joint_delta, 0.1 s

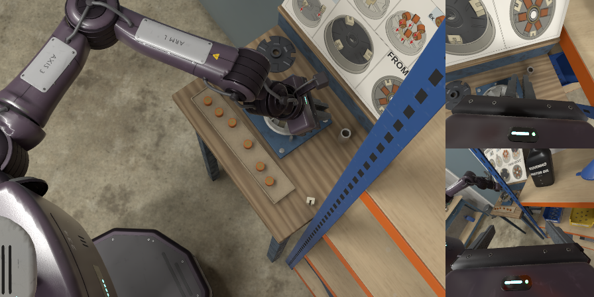R joints 83 128 -69 121 -50 56 -88, 348 -391 316, 52 69 -51, 54 -72 -43, 110. L joints 88 35 -94 88 -52 -24 -60, 666 100 122, 60 -16 -78, -25 -97 0, 12. Torso joints 727. Base. Camera 332 -192 1291, 9 26 -96, 89 -46 -4

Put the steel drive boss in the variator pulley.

R500500500499500500499500 L504485504484493504501500
